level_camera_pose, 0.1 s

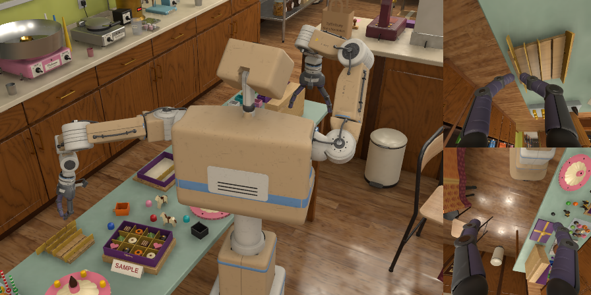R 311 856 1622, 0 100 0, -95 0 30, 126, tips 0 -74 146, 0 74 147. L -639 1198 1429, -23 96 -16, 70 5 -71, 8, tips 0 13 145, 0 -12 146. Base. Camera 1298, -1 54 84, 100 3 0
R578714655500600500405500530126t500500500i500500500 L340799607477596484570505429008t500500500i500500500 B500500500

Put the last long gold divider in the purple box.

L333804600479595478583505445008t500499500i500501500
